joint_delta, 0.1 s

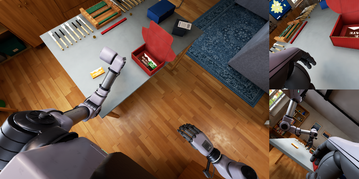R joints -29 72 125 145 -40 -96, 302 -215 922, 16 62 -77, 19 74 64, 26, tips 15 26 125, 22 67 125, 5 67 125, -13 68 121, -33 69 109. L joints 11 10 109 -7 -97 37, 480 363 866, -11 -11 -99, -77 -63 15, 76, tips 14 -1 125, 25 -92 125, 5 -92 126, -11 -40 66, -27 -37 59. Torso joints 598. Base. Camera 204 28 1523, 26 17 -95, 55 -84 0

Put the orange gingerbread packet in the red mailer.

R500500500499501500499t500500500i500500500m500500500r500500500l500500500 L420597550515482651501t500500500i500500500m500500500r500500499l500500500 B500500500
